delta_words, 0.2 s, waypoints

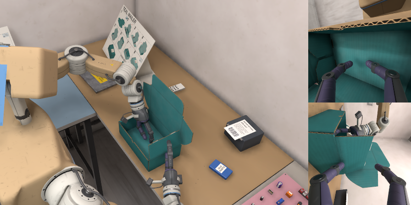R 78 896 694, -5 -16 99, 1 -99 -16, 76, tips 0 -47 146, 0 46 146. L -1 992 829, 28 89 -37, -51 46 73, 31, tips 0 23 145, 0 -25 147. Base. Camera 1019, 2 68 73, 100 -3 0

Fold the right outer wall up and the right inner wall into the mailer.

R down 5 away 2 tipnear 2 close 10t500504500i500495500 L down 8 near 1 tipaway 0 open 15t500516504i500500500 B500500500
